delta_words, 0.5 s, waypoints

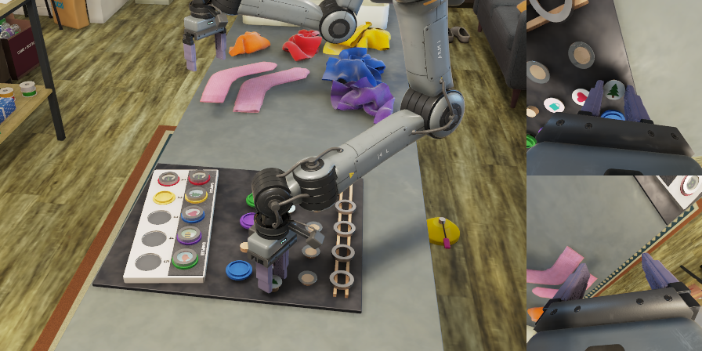R -156 622 1484, 0 100 0, -69 0 -73, 94. L 12 823 863, 0 100 0, -61 0 -79, 39. Base. Camera 859, 0 56 83, 100 1 0

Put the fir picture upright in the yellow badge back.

R right 0 L left 50 up 30 away 60 ccw 9 close 1 B500500500
